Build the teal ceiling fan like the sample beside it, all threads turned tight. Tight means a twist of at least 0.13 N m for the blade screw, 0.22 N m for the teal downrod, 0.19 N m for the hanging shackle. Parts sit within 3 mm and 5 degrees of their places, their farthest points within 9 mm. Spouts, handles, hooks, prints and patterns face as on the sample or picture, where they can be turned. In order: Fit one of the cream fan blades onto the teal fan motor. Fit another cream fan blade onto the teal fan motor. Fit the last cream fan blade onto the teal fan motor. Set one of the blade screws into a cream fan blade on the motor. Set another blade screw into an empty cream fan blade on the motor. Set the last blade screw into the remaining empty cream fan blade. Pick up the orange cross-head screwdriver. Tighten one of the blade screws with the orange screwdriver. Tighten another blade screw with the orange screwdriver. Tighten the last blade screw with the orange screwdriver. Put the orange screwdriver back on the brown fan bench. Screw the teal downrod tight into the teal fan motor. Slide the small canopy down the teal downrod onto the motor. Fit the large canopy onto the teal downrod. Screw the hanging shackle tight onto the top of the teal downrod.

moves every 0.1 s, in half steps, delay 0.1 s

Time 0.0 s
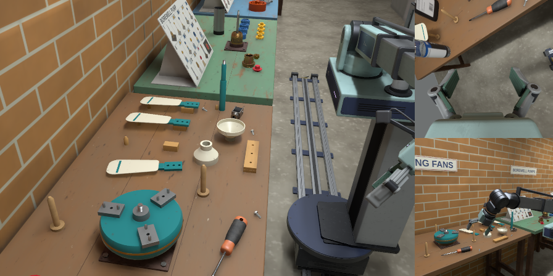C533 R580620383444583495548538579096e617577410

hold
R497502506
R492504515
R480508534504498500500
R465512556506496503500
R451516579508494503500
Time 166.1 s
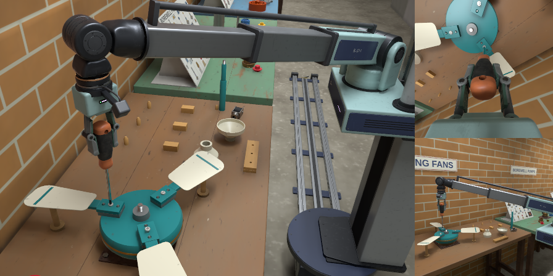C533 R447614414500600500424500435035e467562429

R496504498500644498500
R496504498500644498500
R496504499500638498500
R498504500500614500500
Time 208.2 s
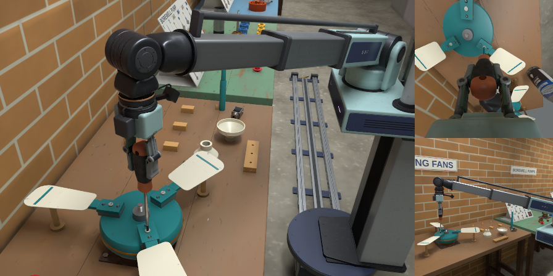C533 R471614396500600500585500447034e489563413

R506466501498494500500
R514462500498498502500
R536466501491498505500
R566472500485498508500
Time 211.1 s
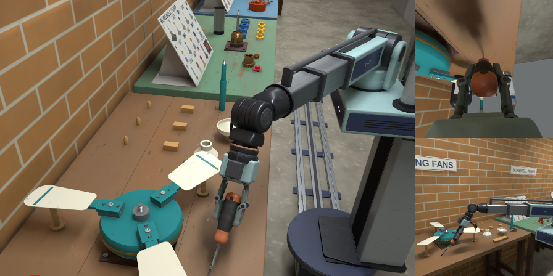C533 R515652401479586454591500458035e543604446

R519558539
R516560534
R514564530
R513564526
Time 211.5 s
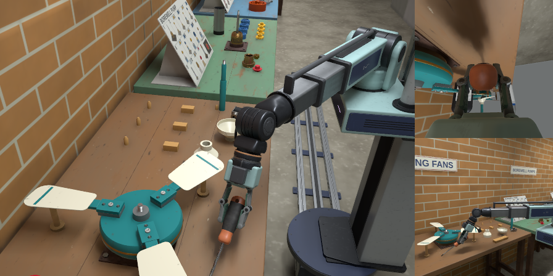C533 R518662408479586454591500458035e547612453

R511566522
R508560517
R506554513
R503542508
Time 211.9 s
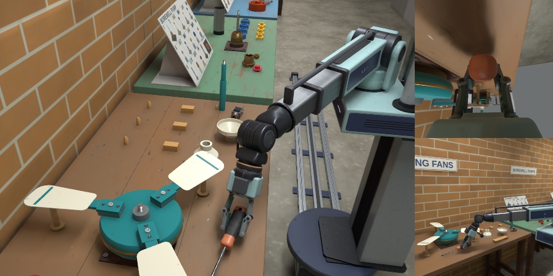C533 R520673412479586454591500458035e549622457

R503532506
R501518504
hold
hold
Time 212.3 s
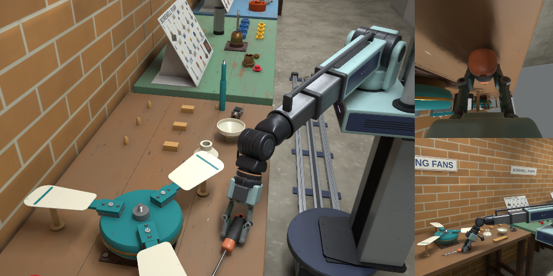C533 R520679413479586454591500458035e549627458

hold
R500500500500500500515
hold
hold
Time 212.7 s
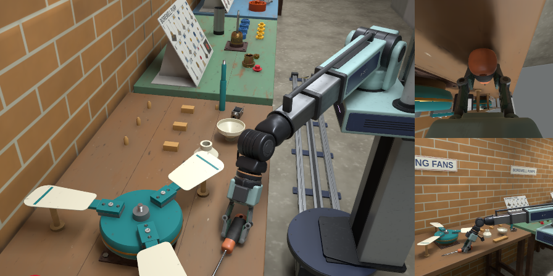C533 R520679414479586454591500458038e549627458

hold
hold
hold
hold
R500490500
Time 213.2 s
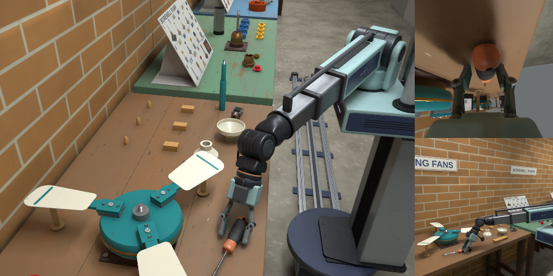C533 R520679414479586454591500458050e549627458

R500476500
R500450500
R500426502
R499400508502496500500
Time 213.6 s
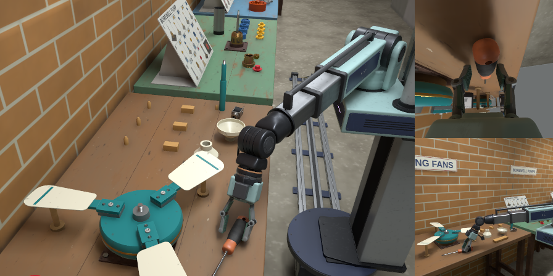C533 R520676413479586454591500458050e549624458

R500384518504492501500
R499378536506486501500
R499380554510480503500
R498390576510474503500
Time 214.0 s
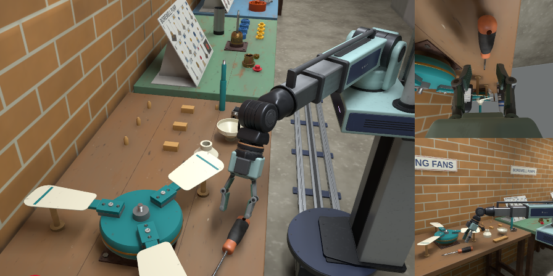C533 R520657416481587455592501462050e549608460

R499402591512472503500
R499414603512472502500
R498424611512472502500
R497434617512472503500
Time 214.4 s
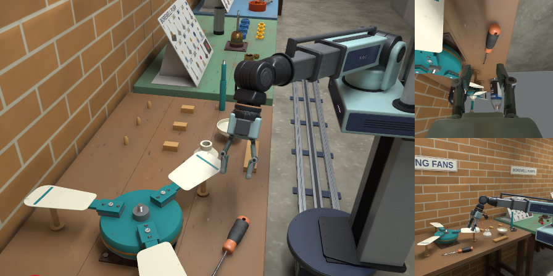C533 R520639431486590458597505477050e546591471

R497440623512472503500
R496448625512474503500
R498454627512474502500
R498460629512472502500
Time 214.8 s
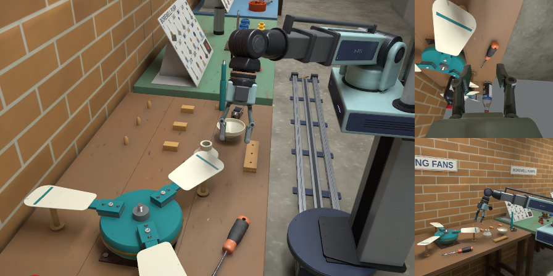C533 R520628451491592462599507493050e545581487

R498462631512472502500
R497468633512472503500
R495470632514474504500
R495474634514474504500
